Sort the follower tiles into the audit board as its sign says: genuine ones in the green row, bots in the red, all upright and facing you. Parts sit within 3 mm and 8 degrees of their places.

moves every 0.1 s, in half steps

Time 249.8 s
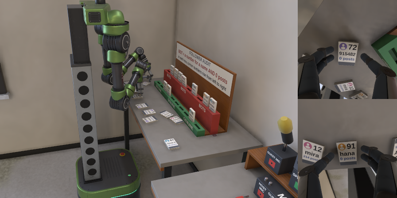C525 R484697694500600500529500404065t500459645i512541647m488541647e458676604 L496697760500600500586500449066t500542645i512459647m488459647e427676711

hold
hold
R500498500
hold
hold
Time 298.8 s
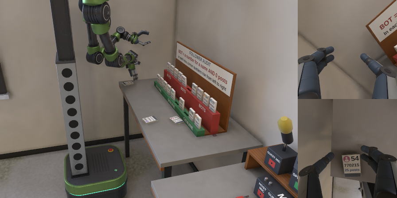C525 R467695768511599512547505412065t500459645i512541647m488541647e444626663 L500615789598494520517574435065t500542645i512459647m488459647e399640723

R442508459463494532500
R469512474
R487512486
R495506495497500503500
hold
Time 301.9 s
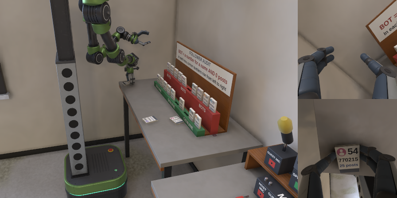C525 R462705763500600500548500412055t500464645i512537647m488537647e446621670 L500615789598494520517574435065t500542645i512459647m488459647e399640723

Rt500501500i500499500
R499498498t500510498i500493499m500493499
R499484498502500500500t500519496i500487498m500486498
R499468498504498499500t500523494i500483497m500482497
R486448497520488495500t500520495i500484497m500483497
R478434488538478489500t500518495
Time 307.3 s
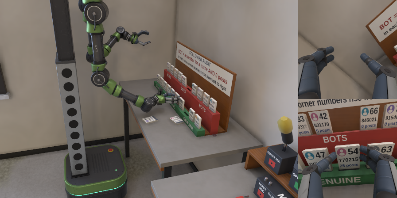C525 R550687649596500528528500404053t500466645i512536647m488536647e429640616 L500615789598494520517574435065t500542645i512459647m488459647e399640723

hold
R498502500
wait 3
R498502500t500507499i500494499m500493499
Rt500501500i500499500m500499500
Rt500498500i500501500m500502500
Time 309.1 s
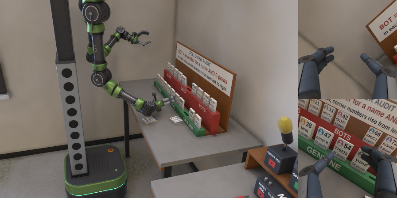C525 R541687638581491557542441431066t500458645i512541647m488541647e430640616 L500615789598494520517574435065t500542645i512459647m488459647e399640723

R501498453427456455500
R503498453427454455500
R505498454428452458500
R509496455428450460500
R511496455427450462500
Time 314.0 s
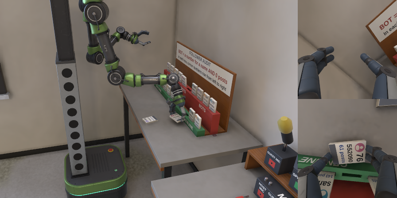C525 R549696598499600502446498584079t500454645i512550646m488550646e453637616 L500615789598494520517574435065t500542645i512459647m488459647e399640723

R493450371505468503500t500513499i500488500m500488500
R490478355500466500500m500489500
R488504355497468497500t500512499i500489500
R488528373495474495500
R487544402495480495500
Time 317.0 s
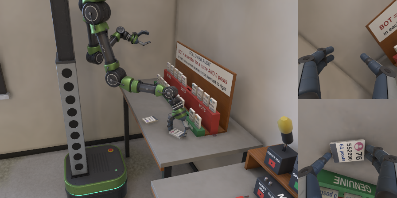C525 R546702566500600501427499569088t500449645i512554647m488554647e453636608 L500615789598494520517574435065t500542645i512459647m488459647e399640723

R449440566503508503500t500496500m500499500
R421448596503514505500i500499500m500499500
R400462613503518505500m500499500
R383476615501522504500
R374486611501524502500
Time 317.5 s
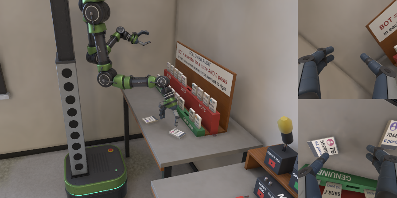C525 R532693583498600503434497575092t500445645i512555647m488554647e437639615 L500615789598494520518574435065t500542645i512459647m488459647e399640723

R364494600500526500500
R359500589498528500500
R367512570497526497500
R387524550495522497500
R423530528497516497500
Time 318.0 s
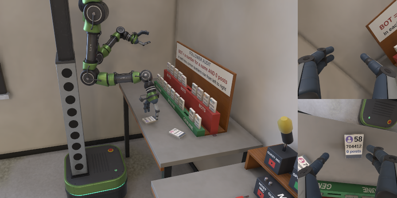C525 R506694600500600501448499585092t500445645i512554647m488554647e411638617 L499615789598494520518574435065t500542645i512459647m488459647e399640723

R457528514
R483518504
hold
R498504500
hold
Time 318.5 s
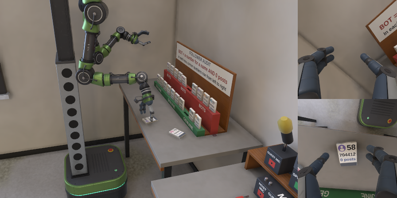C525 R501698602500600500451500587092t500445645i512554647m488554647e406637616 L500615789598494520517574435065t500542645i512459647m488459647e399640723

hold
hold
Rt500509500i500492500m500492500
R500502498t500513500i500488500m500488500
Ri500488500m500488500
R502502499t500504500i500497500m500497500
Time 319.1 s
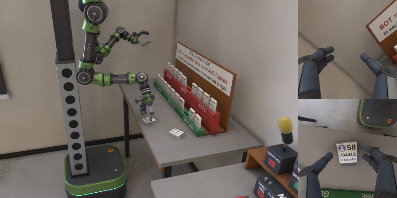C525 R501698602500600500451500587070t500456645i512544647m488543647e406637616 L500615789598494520517574435065t500542645i512459647m488459647e399640723

R502502499t500512499i500491499m500492499
R502504499t500503500i500498500m500498500
R500512498t500509500i500493500m500493500
R499522498t500496500i500501500m500501500
R498528500t500496500i500501500m500501500
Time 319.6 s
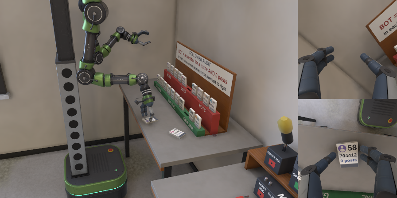C525 R502700602500600500451500587060t500462645i512539646m488539646e407637616 L500615789598494520517574435065t500542645i512459647m488459647e399640723

R498530500
R498526500
R500520500
hold
hold
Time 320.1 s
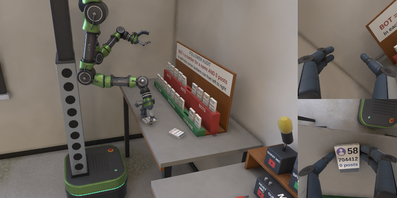C525 R502705602500600500451500587065t500459645i512540646m488541646e408637616 L500615789598494520517574435065t500542645i512459647m488459647e399640723

hold
hold
Rt500505500i500495500m500495500
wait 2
Rt500505500i500495500m500495500
R500502498i500495500m500495500
Rt500500501
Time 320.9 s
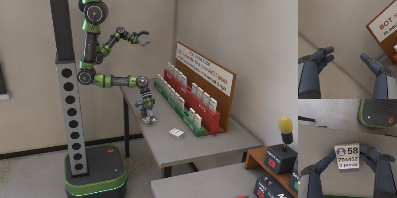C525 R502705602500600500451500587055t500464645i512536646m488536646e408637616 L499615789598494520517574435065t500542645i512459647m488459647e399640723

R500500498t500504500i500496500
R500498500t500514498i500490499m500490499
R500484500t500523494i500484497m500485497
R502466509505502497500
R516448543527512490500t500520495i500484497m500484497
R535438585550524481500t500517496i500485497m500485497
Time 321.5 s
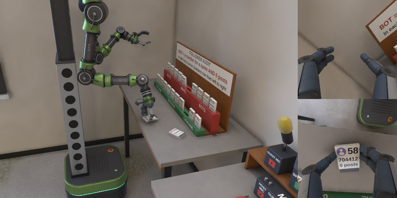C525 R503701604502600504453497588052t500466645i512535646m488536646e408637616 L500615789598494520517574435065t500542645i512459647m488459647e399640723

R548436617570534476500t500516497
R554438631580540476500t500515497i500486498m500486498
R556440633586544478500i500487498m500487498
R557440627589548483500t500515497
R557436619590550487500t500514497
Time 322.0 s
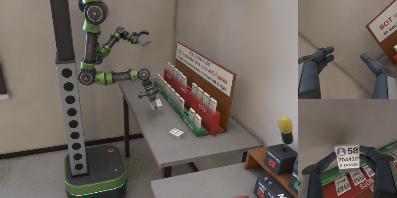C525 R514689630524584549473457586053t500466645i512535647m488535647e410637616 L500615789598494520517574435065t500542645i512459647m488459647e399640723

R558434609588550493500
R556430598589552497500
R557426586588552501500
R556424573589552507500
R555424561588552511500
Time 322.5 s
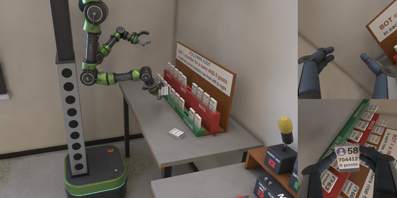C525 R526674650548545575498415552053t500466645i512535647m488535647e412638616 L500615789598494520517574435065t500542645i512459647m488459647e399640723

R556428547589550516500
R555430536588550520500
R556434524587548523500
R556440516588546528500
R556448508587542532500
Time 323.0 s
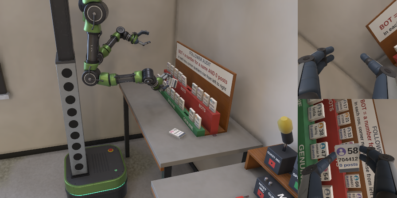C525 R538660658571508570519402492053t500466645i512535647m488535647e416639616 L500615789598494520517574435065t500542645i512459647m488459647e399640723

R556454499586540534500
R555462493586538536500
R556470489586534537500
R557480487587532542500
R559488486586528544500
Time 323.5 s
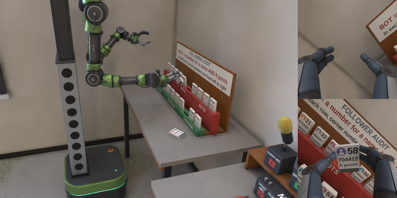C525 R550652657587492548531432434053t500466645i512535647m488535647e421639616 L500615789598494520517574435065t500542645i512459647m488459647e399640723

R563498487586526546500
R567510488584522545500
R576522492578518542500
R579530499568514535500
R563528503546508524500
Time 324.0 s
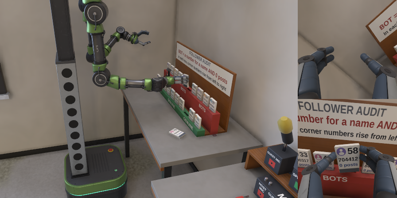C525 R565655654595498532531488406053t500466645i512535647m488535647e432640617 L500615789598494520517574435065t500542645i512459647m488459647e399640723

R542522504
R520512503
R506504499503502503500
hold
hold
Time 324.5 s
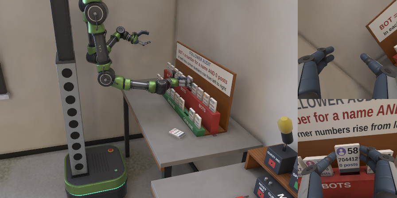C525 R570658655596500529529500404053t500466645i512535647m488535647e438639617 L500615789598494520517574435065t500542645i512459647m488459647e399640723

hold
R500500500
hold
hold
R498506500
R498514500499502498500
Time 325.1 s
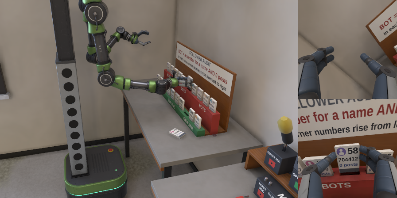C525 R570658655596501529529500404053t500466645i512535647m488535647e438639617 L500615789598494520517574435065t500542645i512459647m488459647e399640723

R498522500
R498526500
R498526500500500500500
R498524500
R498516500
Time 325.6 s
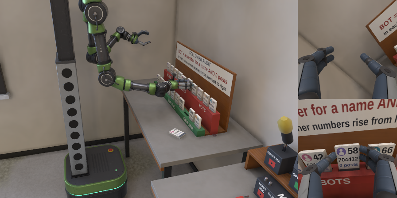C525 R570663655596500528528499404053t500466645i512535647m488535646e439639617 L500615789598494520517574435065t500542645i512459647m488459647e399640723

hold
hold
hold
hold
R498502500t500511498i500491499m500491499
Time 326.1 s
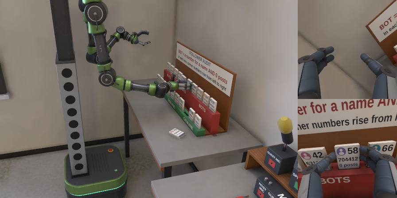C525 R570664655596500528528499404053t500466645i512535647m488535647e439639617 L499615789598494520517574435065t500542645i512459647m488459647e399640723

R498504500t500504500i500497500m500497500
R498502500t500499500i500501500m500501500
R496500499t500498500i500502500m500502500
R483498494t500497500i500503500m500503500
R465494485497498497500t500496500i500504500m500504500
R445500456474490487500t500495500i500504500m500504500
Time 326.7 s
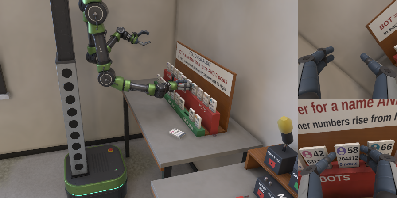C525 R568664654596500529529499404060t500462645i512539647m488539647e437639617 L500615789598494520517574435065t500542645i512459647m488459647e399640723

R436508425450478477500i500502500m500502500
R437518404429470472500
R445524396418464472500
R456528392415460475500
R463528392413458479500
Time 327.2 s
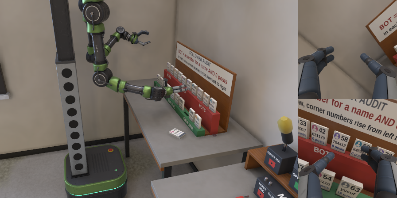C525 R557667638588500547542454422065t500459645i512541647m488541647e433640616 L499615789598494520517574435065t500542645i512459647m488459647e399640723

R469528391411456484500
R471526390412456491500
R473524390410454496500
R476524389411454503500
R478526389411454509500
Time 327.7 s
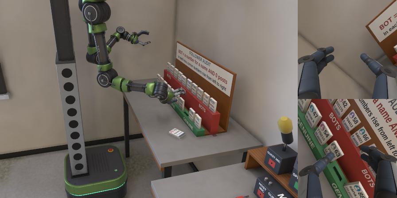C525 R551673618571529564553418477065t500458645i512541647m488541647e441639612 L500615789598494520517574435065t500542645i512459647m488459647e399640723

R482526390412454515500
R482528390412456524500
R484530391412458530500
R484534391415462537500
R485536393417466544500
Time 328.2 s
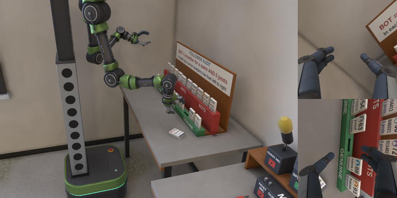C525 R547681596545573551562433541065t500458645i512541647m488541647e453636607 L500615789598494520517574435065t500542645i512459647m488459647e399640723

R487542392417472552500
R487548394420478557500
R487558400427486556500
R488562415438492551500
R492552442456496535500
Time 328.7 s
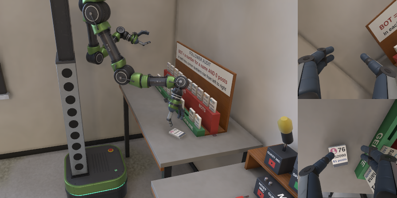C525 R543693574508599511569487571065t500458645i512541647m488541647e468631605 L500615789598494520517574435065t500542645i512459647m488459647e399640723

R495538468
R497520487490498508500
hold
R498502500
hold
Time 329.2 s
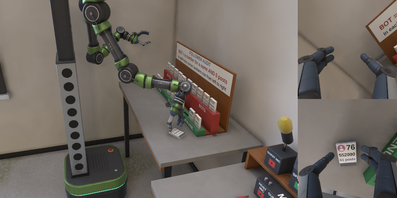C525 R542698570499600501568500573065t500458645i512541647m488541647e472629605 L500615789598494520517574435065t500542645i512459647m488459647e398640723

hold
hold
hold
R497510497498500500500
R496524493
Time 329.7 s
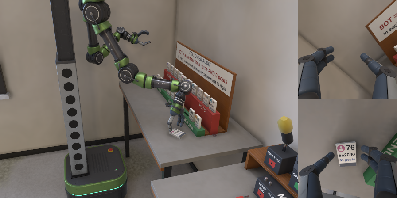C525 R543698570500600500568500573065t500458645i512541647m488541647e472629605 L500615789598494520517574435065t500542645i512459647m488459647e399640723

R496532493
R497532495
R498526500
R498520500
hold
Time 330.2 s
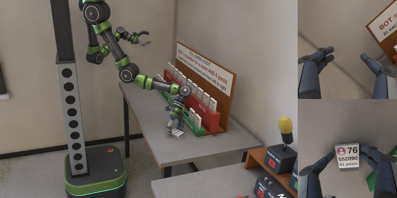C525 R542704569499600500568501573065t500458645i512541647m488541647e474628604 L500615789598494520517574435065t500542645i512459647m488459647e399640723

hold
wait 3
Rt500505500i500495500m500495500
R500500500
Rt500505500
Rt500505500i500495500m500495500
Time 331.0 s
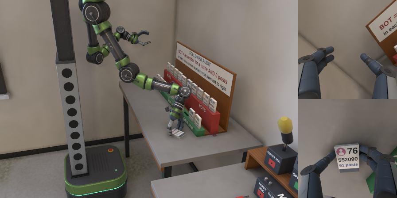C525 R542705569500600500568500573058t500463645i512538647m488537647e474628604 L500615789598494520517574435065t500542645i512459647m488459647e399640723

Rt500504500i500495500m500495500
Rt500500501i500495500m500499500
Rt500505499i500496499m500496499
R498496500t500514497i500491498m500490498
R496482499t500523494i500485497m500484497
R490466500502502499500t500521494i500485497
R467446502519510490500t500519495i500484497m500484497
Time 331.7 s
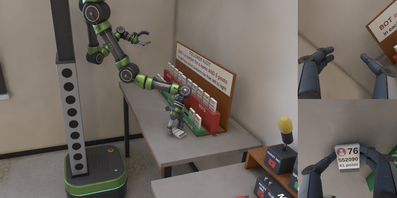C525 R542703569500600500569500573052t500466645i512536646m488536646e473628604 L500615789598494520517574435065t500542645i512459647m488459647e399640723

R442434508540518481500t500517496i500485498m500485498
R432432516557528469500i500486498
R437436524567536461500t500516497m500486498
R453446532571542456500t500515497
R468452537571546454500i500486498
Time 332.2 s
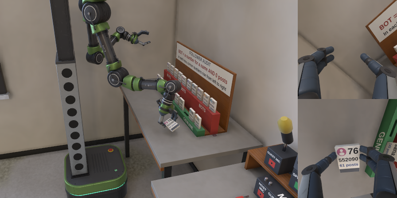C525 R532691573523592532577463552053t500466645i512536647m488536647e456635603 L499615789598494520518574435065t500542645i512459647m488459647e399640723

R481460543570552457500i500487498
R489466547571554464500t500515497m500487498
R496472549575556473500t500514497
R505474548579556482500
R513478548583552489500
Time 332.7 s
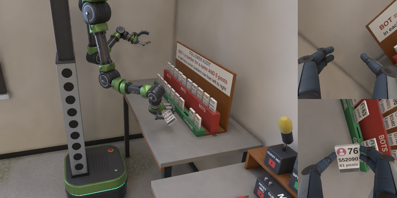C525 R531684583558560555573432496053t500466645i512536647m488536647e444638605 L500615789598494520517574435065t500542645i512459647m488459647e399640723

R519482550585550496500
R526484554585548498500
R533486558584548500500
R542486562584550500500
R554488567582552500500
